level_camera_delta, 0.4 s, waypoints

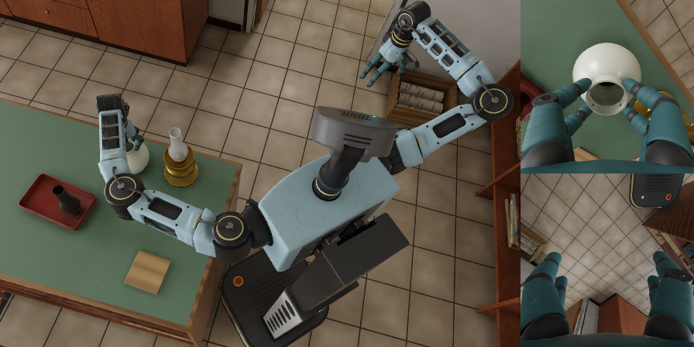R 487 939 861, 0 100 0, -86 0 -51, 112, tips 19 -66 131, 19 66 131, -19 66 131, -19 -66 131. L -325 1168 675, 0 100 0, 86 0 50, 36, tips 19 26 131, 19 -27 131, -19 -25 131, -19 25 131. Base. Camera 1287, 9 89 45, 99 -10 0

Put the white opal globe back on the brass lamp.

R500500500 L500472500500500500485t499491498i500515496m500514496r500487496 B500500500
